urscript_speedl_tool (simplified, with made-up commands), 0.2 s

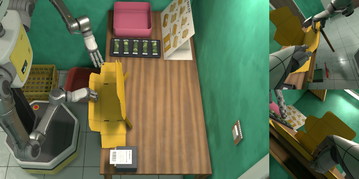R -181 1590 899, 64 77 5, 74 -63 21, 0, tips 17 42 133, 23 59 135, 6 58 135, -11 53 131. L -220 1571 1193, 1 100 -2, -48 2 88, 37, tips 30 -105 101, 29 -155 105, 5 -162 115, -19 -156 105. Base. Camera 2418, 3 85 52, 100 -4 0

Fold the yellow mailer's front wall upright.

right: speedl(in_tool([0.004, 0.059, 0.024, 0.67, 0.09, 0.08]), a=5)
right: rq_move(255)
right: set_thumb([-0.005, -0.002, 0.000])
right: set_index([0.000, 0.000, 0.000])
right: set_middle([0.000, 0.000, 0.000])
right: set_ring([0.000, 0.000, 0.000])
left: speedl(in_tool([0.000, 0.000, 0.000, 0.00, 0.00, 0.00]), a=5)
left: rq_move(163)
left: set_thumb([0.000, 0.000, 0.000])
left: set_index([0.000, 0.000, 0.000])
left: set_middle([0.000, 0.000, 0.000])
left: set_ring([0.000, 0.000, 0.000])
set_base([0.000, 0.000, 0.00])
